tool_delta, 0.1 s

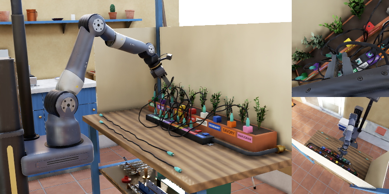R 110 293 1889, 51 82 26, 15 22 -96, 12. Base. Camera 505, -1 19 98, 100 4 0

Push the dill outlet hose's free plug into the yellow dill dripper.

R510514539496512486488
